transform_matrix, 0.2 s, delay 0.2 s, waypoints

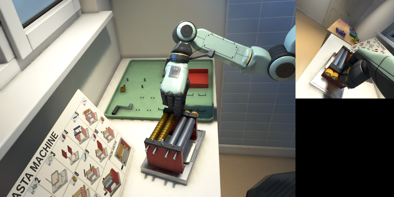R 351 474 137, -2 4 -100, -52 85 4, 6, tips 21 40 148, 21 75 151, 8 54 75, -13 51 67. Base. Camera -211 913 720, 70 -40 -59, -56 -82 -11
matrix: -0.855 -0.518 -0.020 0.351 -0.518 0.855 0.038 0.474 -0.003 0.043 -0.999 0.137; gripper: 0.006; thumb: 0.021 0.040 0.148; index: 0.021 0.075 0.151; middle: 0.008 0.054 0.075; ring: -0.013 0.051 0.067
base: 0.000 0.000 0.000

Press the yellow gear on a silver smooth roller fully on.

matrix: -0.853 -0.522 -0.019 0.351 -0.522 0.852 0.037 0.465 -0.003 0.042 -0.999 0.170; gripper: 0.010; thumb: 0.020 0.036 0.148; index: 0.022 0.077 0.151; middle: 0.008 0.053 0.081; ring: -0.013 0.049 0.073
base: -0.001 0.000 0.000
